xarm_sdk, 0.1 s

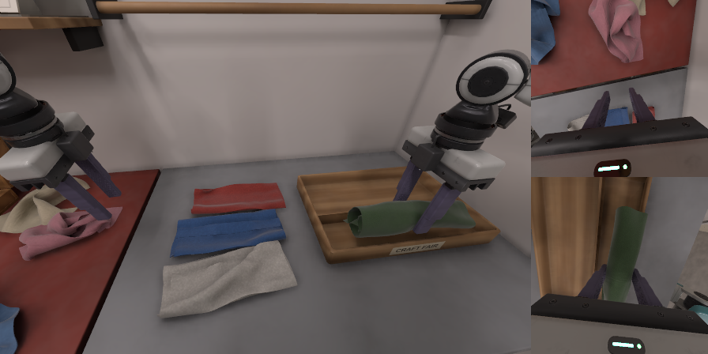R 456 -296 92, 0 0 -100, -99 -16 0, 58. L 465 319 117, 18 -4 -98, 98 13 17, 46. Base. Camera 157 0 413, 80 0 -60, 0 -100 0
right.set_servo_cartesian([455.9, -295.9, 92.3, -179.9, 0.3, -81.1])
right.set_gripper_position(385)
left.set_servo_cartesian([465.0, 319.0, 116.7, 170.0, 3.6, 96.8])
left.set_gripper_position(302)
base.move(0.0, 0.0, 0.0)

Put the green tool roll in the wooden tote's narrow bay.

right.set_servo_cartesian([467.2, -300.5, 91.1, -179.7, 0.2, -81.0])
right.set_gripper_position(373)
left.set_servo_cartesian([464.9, 319.0, 116.7, 170.1, 3.6, 96.8])
